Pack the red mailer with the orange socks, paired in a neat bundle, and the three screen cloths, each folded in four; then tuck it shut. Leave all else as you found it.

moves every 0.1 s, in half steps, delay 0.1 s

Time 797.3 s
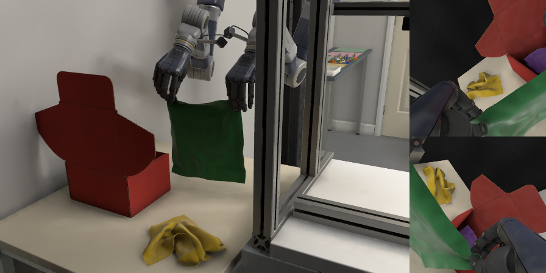C520 R476574536478597508465500406000t515544623i521556625m504556625r488551622l473553609e496567620 L519574511492600505556500583000t514462626i521450626m504453625r488453622l472451609e569565586

R512524516 L510522517498500501500
R511522519498500501500 L513522518497500502500
R511522519497500502500 L514522520497500502500
R514522520 L511522519
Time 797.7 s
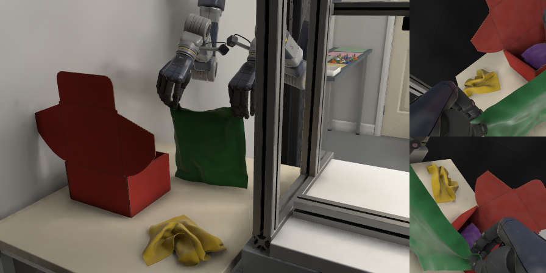C520 R478579539479598507465499406000t515544623i521556625m504556625r488551622l473553609e499569626 L521579514492600503556502583000t514462626i521450626m504453625r488453622l472451609e576568589

R514522520497500502500 L512522521498500501500
R514526524 L515524523497500502500
R517528530497500502500 L518528529497500502500
R518530531 L519532530497500502500
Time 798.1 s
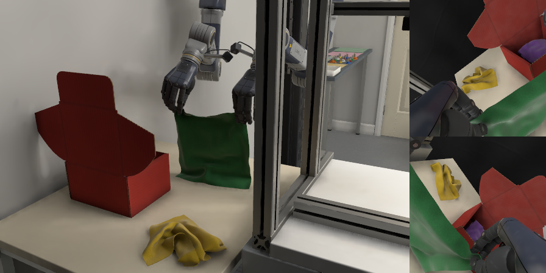C520 R480585544478597504465496406000t515544623i521556625m504556625r488551622l473553609e503571634 L524585518491600501556504583000t514462626i521450626m504453625r488453622l472451609e586571592

R519530530497500502500 L519532533497500504500
R519532530496500500500 L519532533497500504500
R519532530496500500500 L519530530
R518532531497500502500 L519530530497500502500
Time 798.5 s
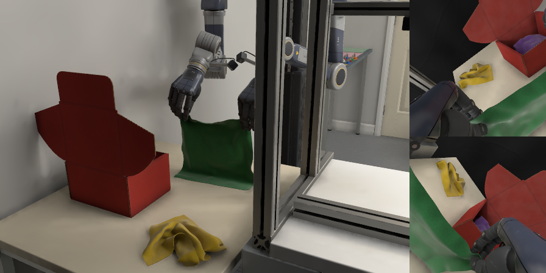C520 R484592550477597501465493406000t515544623i521556625m504556625r488551622l473553609e508572645 L528592525489599499556507583000t514462626i521450626m504453625r488453622l472451609e603572593

R518532531 L518532531
R519530533497500502500 L518532531497500502500
R518530531 L519530530497500502500
R518532531496500500500 L518530531497500502500
